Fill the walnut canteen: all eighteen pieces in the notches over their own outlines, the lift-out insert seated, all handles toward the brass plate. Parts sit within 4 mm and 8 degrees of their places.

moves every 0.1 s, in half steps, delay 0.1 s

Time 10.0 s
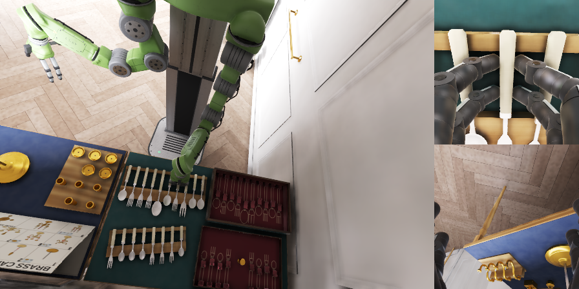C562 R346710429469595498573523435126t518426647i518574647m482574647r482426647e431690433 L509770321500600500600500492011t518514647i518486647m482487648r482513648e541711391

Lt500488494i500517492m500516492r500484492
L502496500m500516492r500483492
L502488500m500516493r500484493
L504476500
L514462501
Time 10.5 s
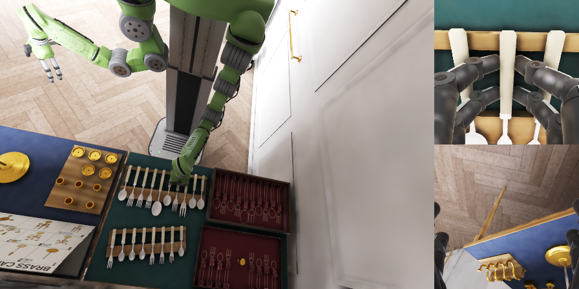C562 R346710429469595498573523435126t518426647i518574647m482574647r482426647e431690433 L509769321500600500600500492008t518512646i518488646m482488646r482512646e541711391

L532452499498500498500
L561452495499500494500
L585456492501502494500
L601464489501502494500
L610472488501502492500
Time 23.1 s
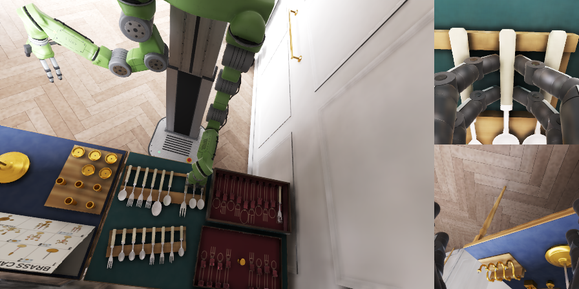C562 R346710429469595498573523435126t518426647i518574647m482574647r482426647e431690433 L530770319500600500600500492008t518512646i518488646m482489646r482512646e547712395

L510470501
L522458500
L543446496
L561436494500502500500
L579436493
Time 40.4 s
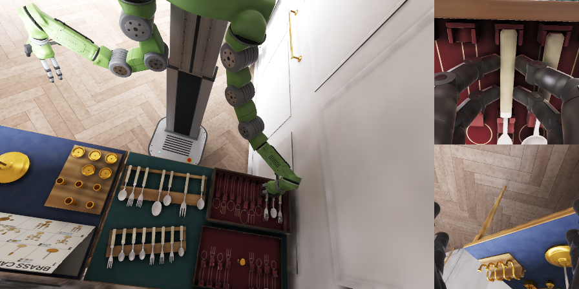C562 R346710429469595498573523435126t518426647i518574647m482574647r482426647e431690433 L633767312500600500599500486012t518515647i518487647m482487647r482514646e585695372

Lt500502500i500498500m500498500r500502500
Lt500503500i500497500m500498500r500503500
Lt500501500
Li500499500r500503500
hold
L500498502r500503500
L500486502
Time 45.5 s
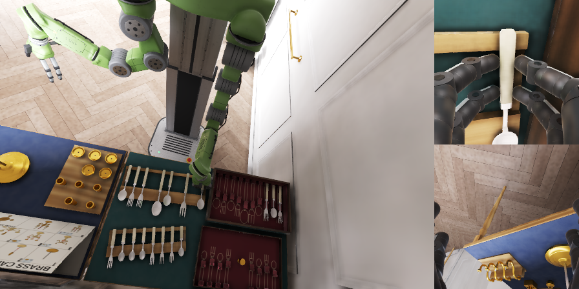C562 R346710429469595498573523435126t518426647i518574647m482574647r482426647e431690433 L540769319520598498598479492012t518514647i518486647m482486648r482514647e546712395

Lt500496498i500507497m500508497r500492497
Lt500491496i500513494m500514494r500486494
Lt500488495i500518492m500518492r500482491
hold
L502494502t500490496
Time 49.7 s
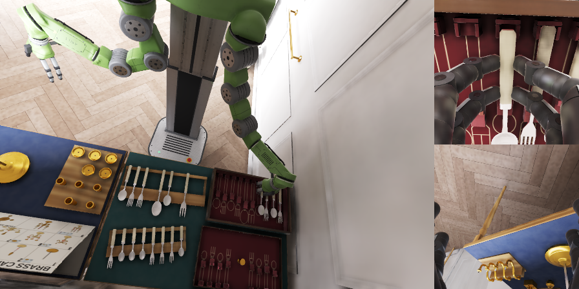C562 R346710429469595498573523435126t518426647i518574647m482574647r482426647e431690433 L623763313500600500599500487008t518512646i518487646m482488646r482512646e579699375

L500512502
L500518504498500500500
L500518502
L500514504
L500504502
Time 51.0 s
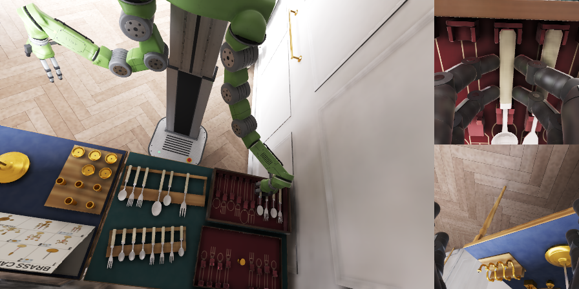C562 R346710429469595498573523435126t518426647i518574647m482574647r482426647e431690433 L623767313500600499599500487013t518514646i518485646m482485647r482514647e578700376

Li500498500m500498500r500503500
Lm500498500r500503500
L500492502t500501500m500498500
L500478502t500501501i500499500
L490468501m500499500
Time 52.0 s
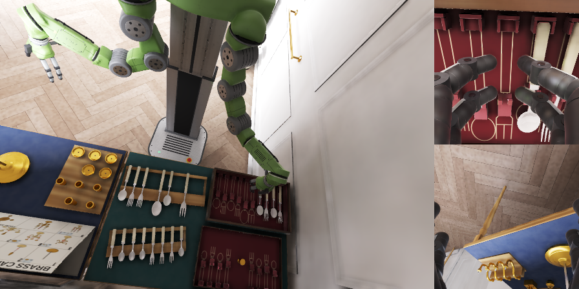C562 R346710429469595498573523435126t518426647i518574647m482574647r482426647e431690433 L608757314500600499599499487019t518518647i518482646m482483646r482517646e570703381

L395478510502498502500
L393482510
L393488510502498502500
L393490510
L392492512500498502500
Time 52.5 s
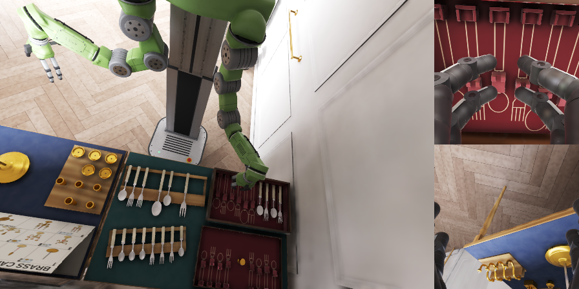C562 R346710429469595499573523435126t518426647i518574647m482574647r482426647e431690433 L580752316500600499599500489019t518518647i518482646m482483646r482517646e559706389

L392494512500498502500
L392498512
L393502510502498502500
L393508510
L395512510
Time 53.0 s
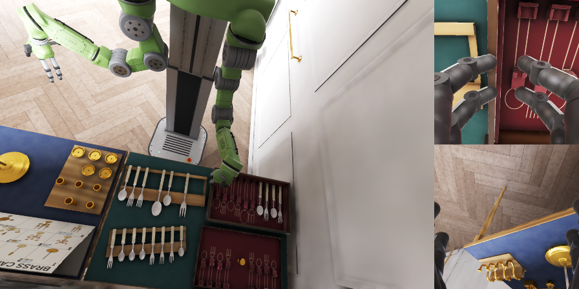C562 R346710429469595498573523435126t518426647i518574647m482574647r482426647e431690433 L552752318500600500600500490019t518518647i518482646m482483646r482517646e551708393

L395516510500498502500
L397522511
L405528511
L417534508
L435536508500498502500
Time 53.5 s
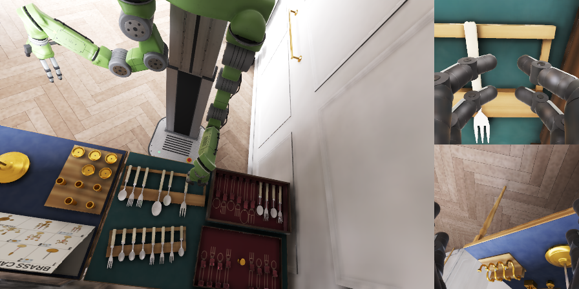C562 R346710429469595498573523435126t518426647i518574647m482574647r482426647e431690433 L526759320500600500600500491019t518518647i518482646m482483646r482517646e546710393

L453532506
L472522503
L490510501
hold
hold
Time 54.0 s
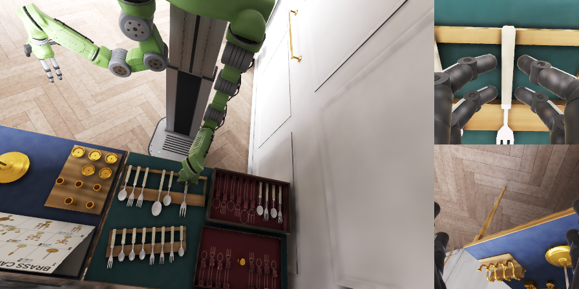C562 R346710429469595498573523435126t518426647i518574647m482574647r482426647e431690433 L519764320500600500600500492019t518518647i518482646m482483646r482517646e544711393

hold
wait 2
L504498500
hold
hold
L502500502
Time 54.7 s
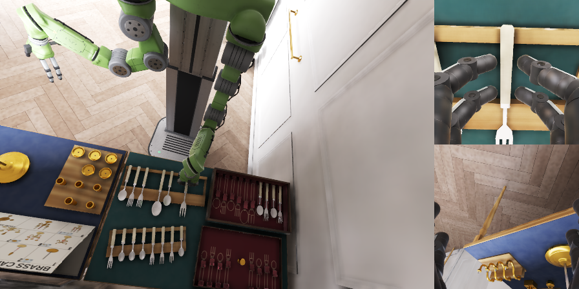C562 R346710429469595498573523435126t518426647i518574647m482574647r482426647e431690433 L519764320500600500600500492019t518518647i518482646m482483646r482517646e544711393

hold
L502508502
L502522500
L502530500
L500528502
L500516502
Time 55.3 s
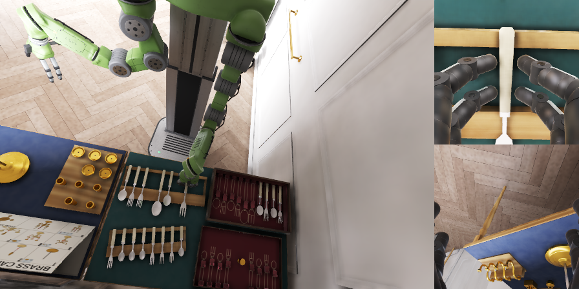C562 R346710429469595498573523435126t518426647i518574647m482574647r482426647e431690433 L519769320500600500600500492019t518518647i518482646m482483646r482517646e544712393

L502506502
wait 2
L502500502
Lt500495500i500504500m500504500r500496500
hold
Lt500495500i500504500m500504500
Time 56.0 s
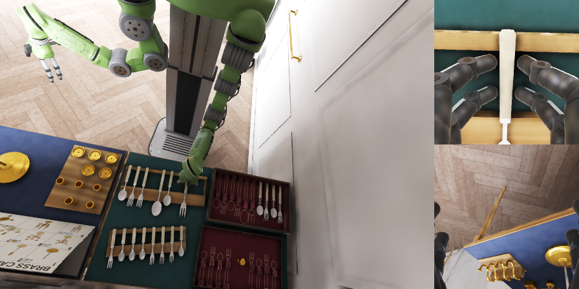C562 R346710429469595498573523435126t518426647i518574647m482574647r482426647e431690433 L519770320500600500600500492018t518517647i518483646m482483646r482517646e544712393

Lt500495500i500504500m500504500r500496500
Lt500499500i500500501m500502500r500496500
Lm500499500r500496500
Lt500495498i500507498m500506498r500495498
Lt500490496i500514494m500513495r500490495
Lt500487494i500519491m500519492r500485493
hold
L502492500m500516493
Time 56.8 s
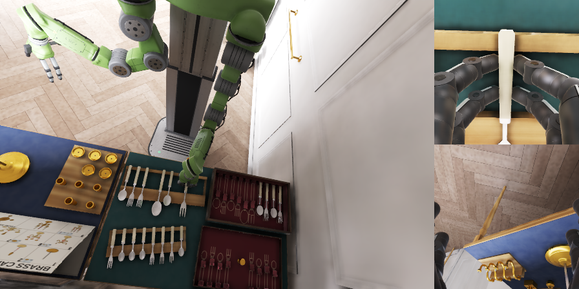C562 R346710429469595498573523435126t518426647i518574647m482574647r482426647e431690433 L519770320500600500600500492008t518511646i518487646m482487646r482512646e544712393

L502482500
L512470499i500517493
L530462499
L553454497500502500500
L573450497
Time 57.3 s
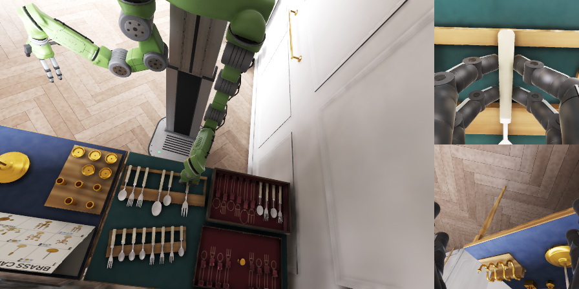C562 R346710429469595498573523435126t518426647i518574647m482574647r482426647e431690433 L523764320499600499600500492008t518511646i518487647m482487646r482512646e546711394

L589450494
L601456493
L607464492502502498500
L611472492
L613480490500502498500
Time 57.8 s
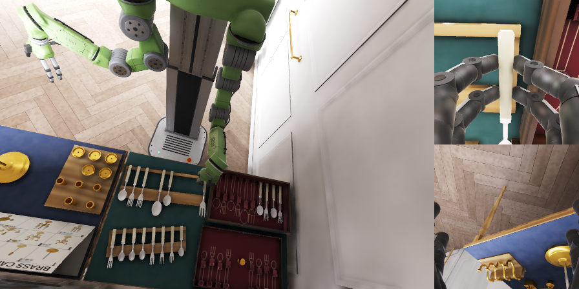C562 R346710429469595498573523435126t518426647i518574647m482574647r482426647e431690433 L547752318499600500600501490008t518511646i518487647m482487646r482512646e551708393

L613488492
L613494492500502500500
L615500492
L613506490500502498500
L613512492
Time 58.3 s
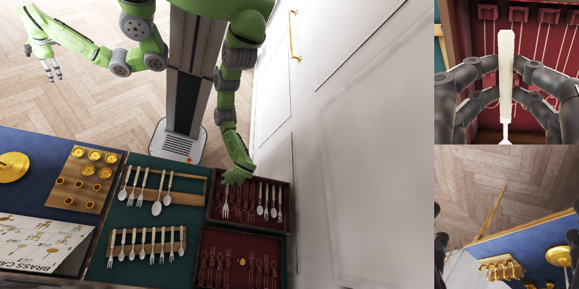C562 R346710429469595498573523435126t518426647i518574647m482574647r482426647e431690433 L576751316499600500599501489008t518511646i518487647m482487646r482512646e559706388

L611520492498502498500
L609526492498502498500
L601532493
L589536494500502498500
L571536496
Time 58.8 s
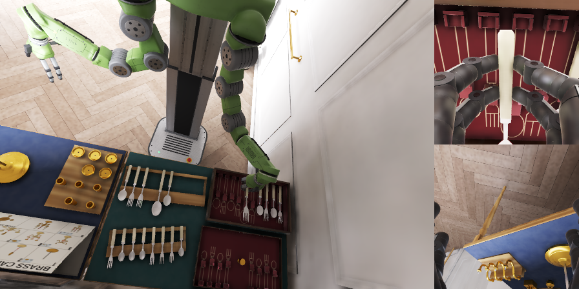C562 R346710429469595498573523435126t518426647i518574647m482574647r482426647e431690433 L604757315499600500599501488008t518511646i518487647m482487646r482512646e569704381

L553532497498502498500
L530522499
L512508501
L502500502
hold
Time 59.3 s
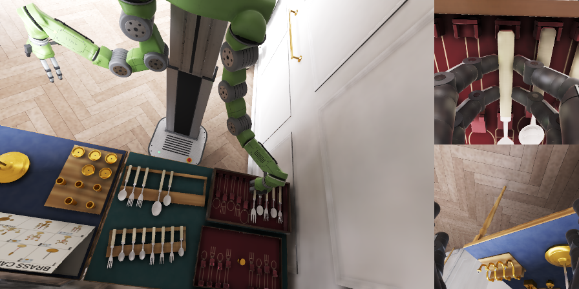C562 R346710429469595498573523435126t518426647i518574647m482574647r482426647e431690433 L613763314499600500599501486008t518511646i518487647m482487646r482512646e573703379

Lt500489496i500517492r500485493
hold
hold
L498500502
hold
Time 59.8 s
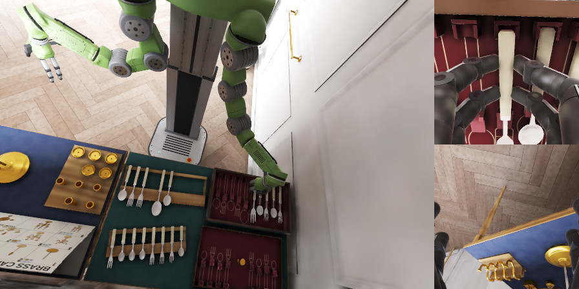C562 R346710429469595498573523435126t518426647i518574647m482574647r482426647e431690433 L613763314500600500599500486008t518511647i518487646m482488646r482512646e573703379

hold
hold
L502504502494502501500
L502510502488502503500
L500514504
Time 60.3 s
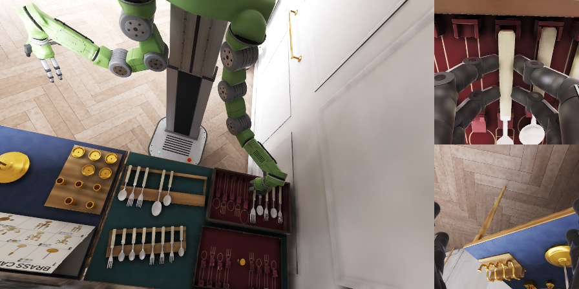C562 R346710429469595498573523435126t518426647i518574647m482574647r482426647e431690433 L613764314499600498599500486008t518511647i518487646m482488646r482512646e572704381

L500514502
L500510502
hold
hold
hold
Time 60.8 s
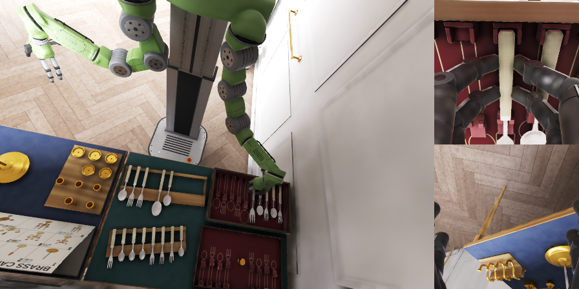C562 R346710429469595498573523435126t518426647i518574647m482574647r482426647e431690433 L613767314499600495599501486008t518511647i518487646m482488646r482512646e572705382

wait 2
Lt500494498i500509497m500508497r500492497
Lt500501500i500501500m500501500r500499500
Li500499500m500499500r500501500
Lt500501500i500499500m500498500r500501500
Lt500502499i500498499r500502499
Lt500503500i500498500m500497500r500503500
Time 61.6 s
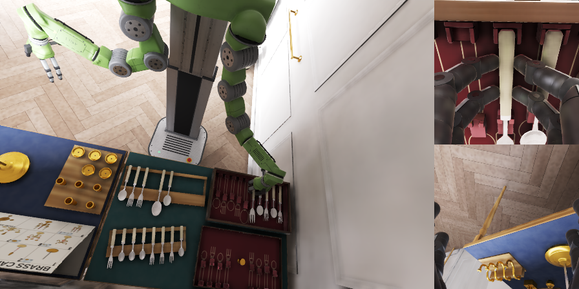C562 R346710429469595498573523435126t518426647i518574647m482574647r482426647e431690433 L613767314499600495599501486012t518513647i518485647m482485647r482514647e572705382

Lt500504500i500496500m500497500r500504500
Li500498500m500498500r500502500
Lr500501500
Lr500501500
L500492500
L500478500
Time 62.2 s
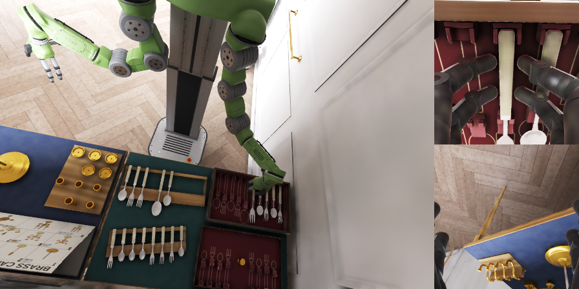C562 R346710429469595498573523435126t518426647i518574647m482574647r482426647e431690433 L613767314499600495599501486019t518518647i518482647m482483647r482517646e572705382

L490468503
L467464505
L441462507
L419458509
L401462511502498500500
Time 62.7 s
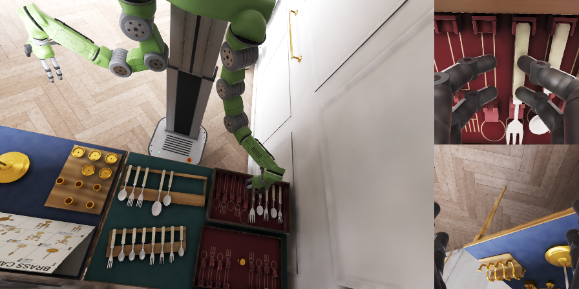C562 R346710429469595498573523435126t518426647i518574647m482574647r482426647e431690433 L607759314499600494599500486019t518518647i518482647m482483647r482518646e569705384

L391470510
L387478510
L384486512502498502500
L384492512
L384496512502498500500
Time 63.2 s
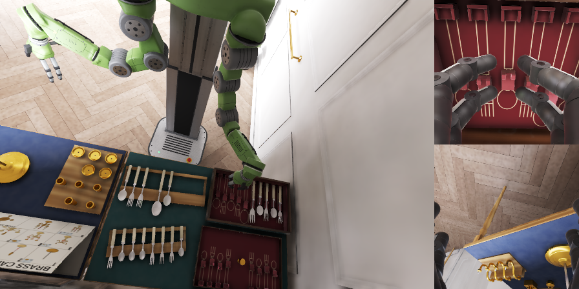C562 R346710429469595499573523435126t518426647i518574647m482574647r482426647e431690433 L576752317500600495599500487019t518518647i518482647m482483647r482518646e556708392

L384500512504498500500
L382504511
L384508512502498502500
L384510512
L385512510502498502500
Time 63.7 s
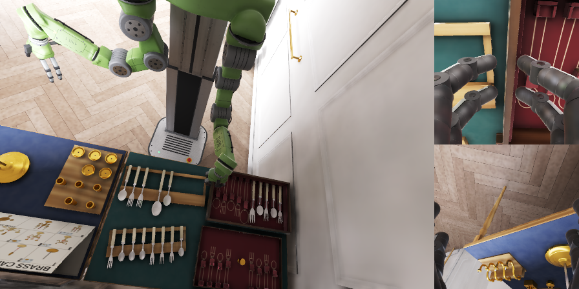C562 R346710429469595498573523435126t518426647i518574647m482574647r482426647e431690433 L546753319501600497599499489019t518518647i518482647m482483647r482518646e549709395

L385514510
L384516512502498502500
L384518512
L386520512
L389522510500498502500
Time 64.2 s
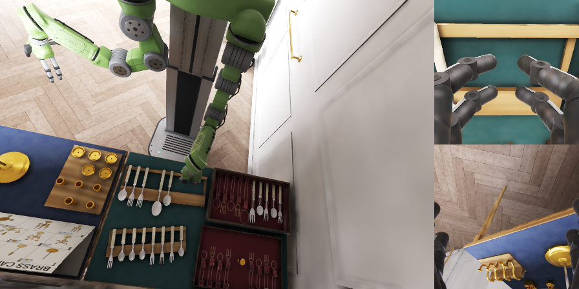C562 R346710429469595498573523435126t518426647i518574647m482574647r482426647e431690433 L515757321501600499600499490019t518518647i518482647m482483647r482518646e542710391

L395524510
L403522509502498504500
L419518507
L439514505
L463510505
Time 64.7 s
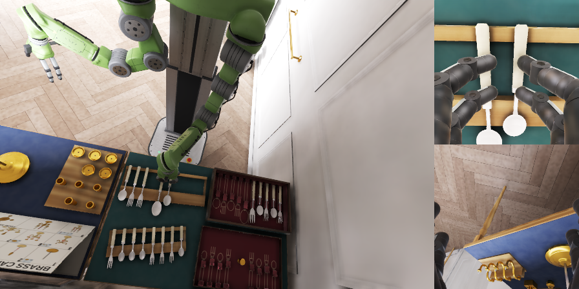C562 R346710429469595498573523435126t518426647i518574647m482574647r482426647e431690433 L490763322500600500600500492019t518518647i518482647m482483647r482518646e532708386

L486504503
L498500502
hold
hold
hold
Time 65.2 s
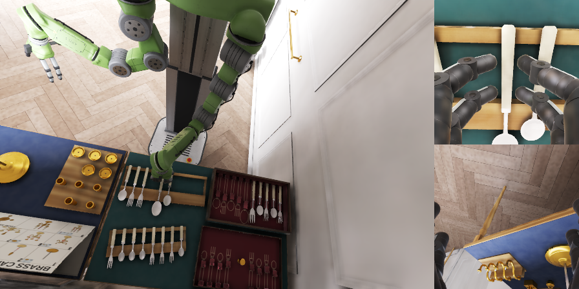C562 R346710429469595498573523435126t518426647i518574647m482574647r482426647e431690433 L487764323499600500600501492019t518518647i518482647m482483647r482518646e532708386

hold
L504498500
hold
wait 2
L502516502
L502530502500498498500
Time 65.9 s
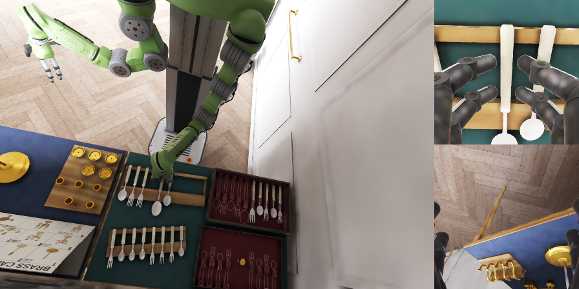C562 R346710429469595498573523435126t518426647i518574647m482574647r482426647e431690433 L487764323499600499600501492019t518518647i518482647m482483647r482518646e532708386

L502532502
L500520500500500500500
L502510500
hold
hold
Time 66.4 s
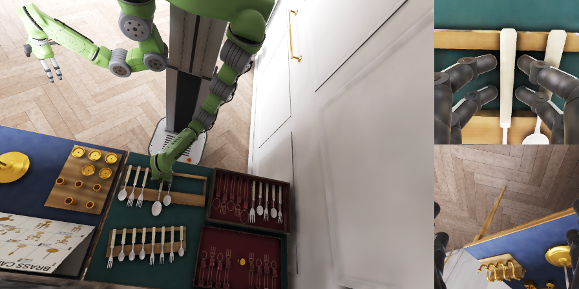C562 R346710429469595498573523435126t518426647i518574647m482574647r482426647e431690433 L487770322500600500600500492019t518518647i518482647m482483647r482518646e532708386

hold
hold
Lt500494499i500505500m500505500r500496500
hold
L502500502t500494500i500505500m500505500r500496500
Lt500500501i500505500m500501500r500496500
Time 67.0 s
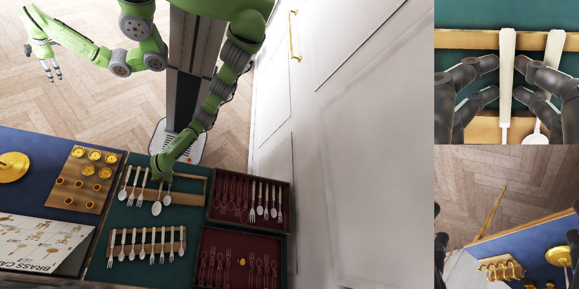C562 R346710429469595498573523435126t518426647i518574647m482574647r482426647e431690433 L487770323500600500600500492012t518513647i518486647m482486647r482515646e532708386

Lt500501500i500500499r500496501
Lt500500499i500500499r500498500
Lt500493497i500507497m500508497r500495497
Lt500489496i500514495m500514494r500488494
Lt500486495i500519493m500519492r500484492
hold
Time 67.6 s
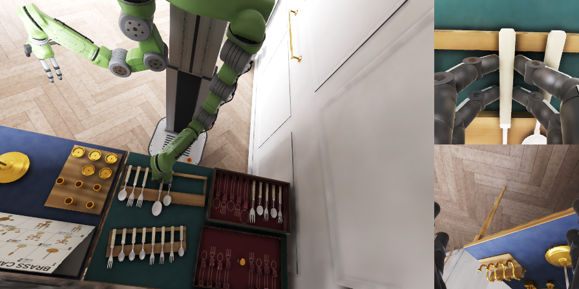C562 R346710429469595498573523435126t518426647i518574647m482574647r482426647e431690433 L487770323500600500600500492008t518512646i518487646m482488646r482512646e532708386

L502492500i500517493m500517493
L502482500m500516493
L508468499
L522454500
L542440498
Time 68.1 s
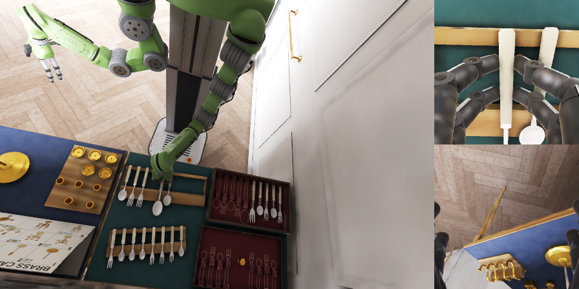C562 R346710429469595498573523435126t518426647i518574647m482574647r482426647e431690433 L489764322500600500600500492008t518512647i518487646m482488646r482512646e532708386

L562428498
L579424495500502500500
L591428494
L599434493
L603442491
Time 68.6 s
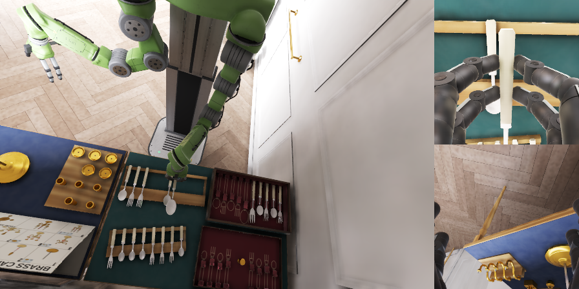C562 R346710429469595498573523435126t518426647i518574647m482574647r482426647e431690433 L509746321499600499600501491008t518512647i518487646m482488646r482512646e540706389

L607450492502502498500
L611456492
L615464492i500518492r500485494
L617470493
L619478491500502498500
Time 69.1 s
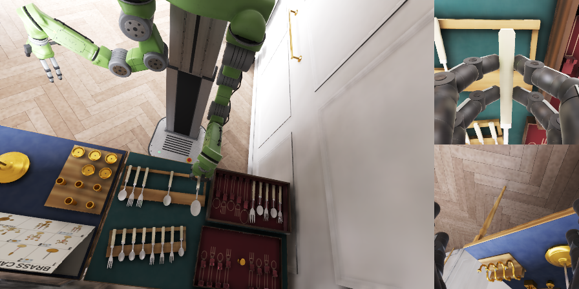C562 R346710429469595498573522435126t518426647i518574647m482574647r482426647e431690433 L537735320499600500600501490008t518512647i518487646m482488646r482512646e548700391

L621484491
L621492491500502498500
L619500493
L619508493
L619516493500502498500
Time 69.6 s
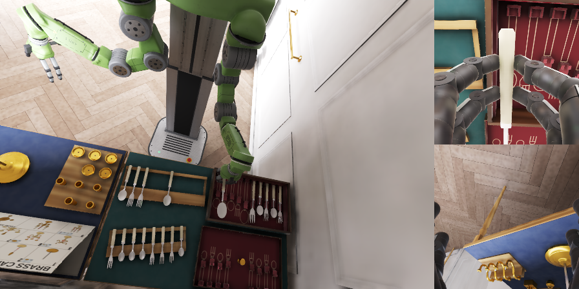C562 R346710429469595498573523435126t518426647i518574647m482574647r482426647e431690433 L567734317499600500599501489008t518512647i518487646m482488646r482512646e556697389

L617526493
L613538492
L605552494
L595566495498502498500
L579576497
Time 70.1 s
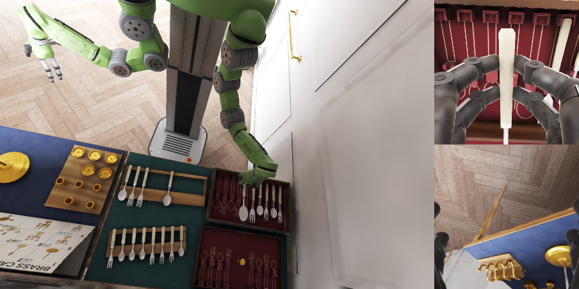C562 R346710429469595498573523435126t518426647i518574647m482574647r482426647e431690433 L595746316499600501599501487008t518512647i518487646m482488646r482512646e565700383

L556580499
L532574501
L516562501
L506540501
L502518500
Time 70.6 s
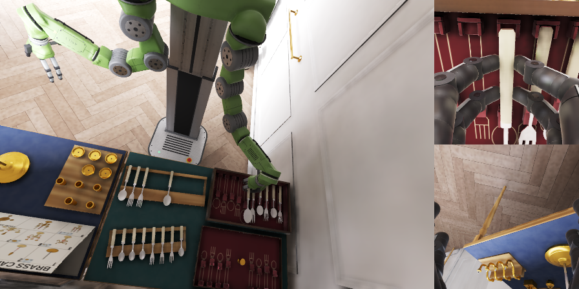C562 R346710429469595498573523435126t518426647i518574647m482574647r482426647e431690433 L604763315499600501599501487008t518512647i518487646m482488646r482512646e568704383

hold
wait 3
Lt500487494i500519491r500486494
L498498504
hold
L500498502
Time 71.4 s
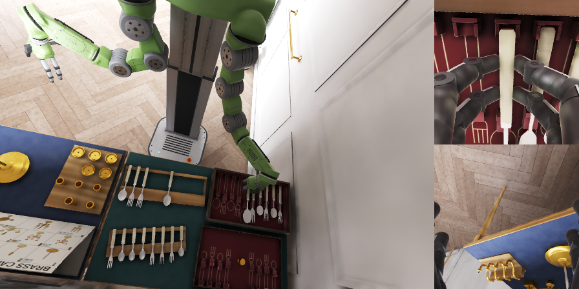C562 R346710429469595498573523435126t518426647i518574647m482574647r482426647e431690433 L603763315500600500599500487008t519512647i518488646m482488646r482512646e567705383

hold
hold
L502506502498504502500
L502514502498506502500
L500518504498504500500
L500518502
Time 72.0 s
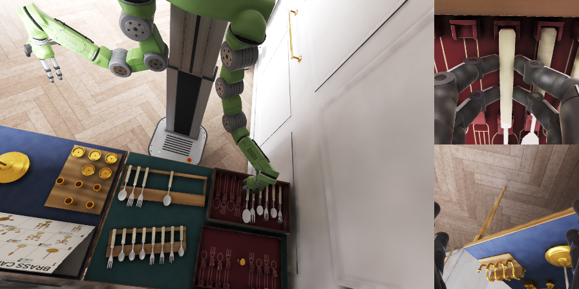C562 R346710429469595498573523435126t518426647i518574647m482574647r482426647e431690433 L603765315499600500599501485008t519512647i518488646m482488646r482512646e567705384

L500512502
hold
hold
Lt500490496i500514494m500512496r500490497
Lt500497499i500505498m500504499r500496499
Lt500501500i500499500m500499500r500501500
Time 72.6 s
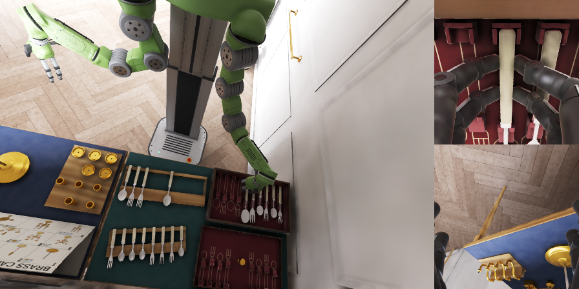C562 R346710429469595498573523435126t518426647i518574647m482574647r482426647e431690433 L603767316500600499599500484008t519512647i518487646m482488647r482513647e567706384

Lt500501500i500499500
Lt500502500i500499500m500498500r500502500
Lt500502500i500498500m500498500r500502500
Lt500504500i500496500m500496500r500504500
Lm500497499r500504499
Lt500502500i500499500
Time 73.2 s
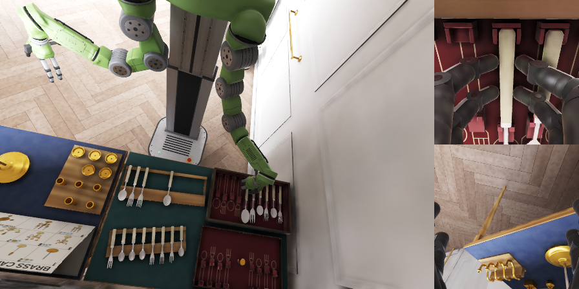C562 R346710429469595498573523435126t518426647i518574647m482574647r482426647e431690433 L603767316500600499599500484018t519517647i518483647m482483647r482516646e567706384

Lr500503500
L502498502r500503500
L502486502r500503501
L498474502r500503501
L478466502r500500501
L453464504
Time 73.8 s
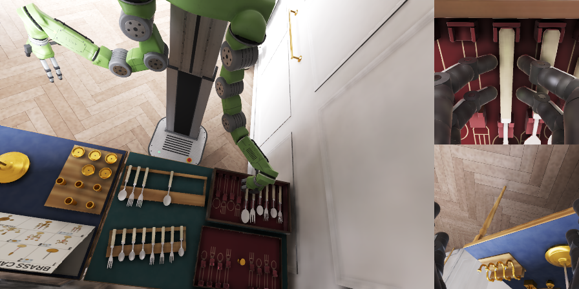C562 R346710429469595498573523435126t518426647i518574647m482574647r482426647e431690433 L603764316500600499599500484018t519518647i518483647m482482646r482519646e566705385

L427464507i500499500r500498500
L409466510500498500500m500500501
L395470510
L389476510502498502500
L387484510
